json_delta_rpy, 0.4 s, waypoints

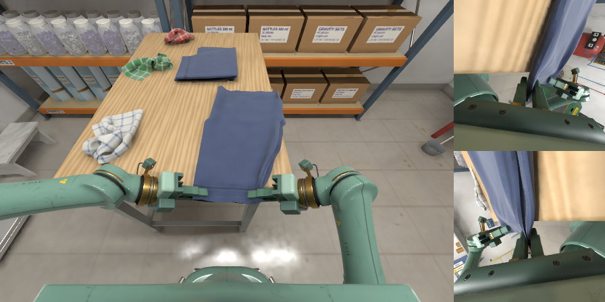R 350 -72 805, 14 81 -57, -10 -56 -82, 7. L 354 70 806, 15 -80 -58, 11 -57 82, 12. Base. Head 0 55. Camera 190 0 1244, 57 0 -82, 0 -100 0

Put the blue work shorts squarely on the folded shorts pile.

{"right": {"position": {"x": -0.2, "y": -3.4, "z": -0.2}, "rotation": {"roll": -0.1, "pitch": 0.0, "yaw": -0.1}}, "left": {"position": {"x": -0.1, "y": 2.7, "z": -0.4}, "rotation": {"roll": 0.1, "pitch": -0.1, "yaw": 0.0}, "grip": 0.06}, "base": {"forward": -0.1, "left": 0.1, "turn_left": 0.0}}
